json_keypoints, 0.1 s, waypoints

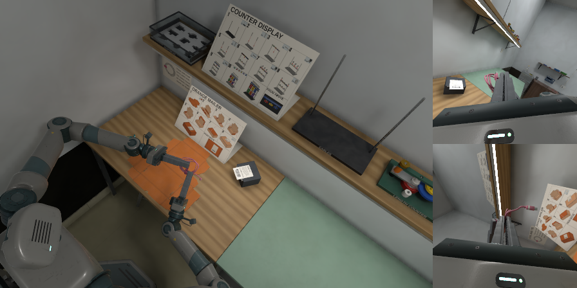R 637 -48 1145, 81 32 50, 46 18 -87, 5. L 644 -18 1188, 38 -93 0, -77 -31 56, 1. Base. Camera 148 -442 2308, 49 29 -82, 63 -77 11
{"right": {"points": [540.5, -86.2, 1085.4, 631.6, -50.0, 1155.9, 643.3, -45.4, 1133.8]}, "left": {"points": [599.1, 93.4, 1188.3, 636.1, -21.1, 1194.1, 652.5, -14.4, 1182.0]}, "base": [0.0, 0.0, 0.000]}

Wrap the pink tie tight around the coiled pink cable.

{"right": {"points": [539.0, -86.8, 1083.5, 631.2, -49.7, 1151.5, 640.4, -46.1, 1134.2]}, "left": {"points": [610.3, 98.5, 1178.1, 651.0, -14.4, 1187.7, 662.2, -10.0, 1171.7]}, "base": [0.0, 0.3, 0.001]}
